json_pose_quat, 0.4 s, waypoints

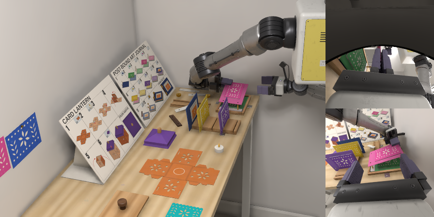R 323 251 950, 21 97 -6, 98 -21 0, 94. L 431 403 905, -20 -98 -3, -21 2 98, 4. Base. Camera -1720 342 1937, 86 16 -47, 15 -99 -6
{"right": {"position": [0.323, 0.251, 0.950], "rotation": [0.428, -0.567, -0.458, -0.534], "gripper": 0.094}, "left": {"position": [0.431, 0.403, 0.905], "rotation": [0.698, 0.701, -0.146, 0.004], "gripper": 0.004}, "base": [0.000, 0.000, 0.000]}

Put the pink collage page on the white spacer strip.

{"left": {"position": [0.431, 0.403, 0.896], "gripper": 0.000}}
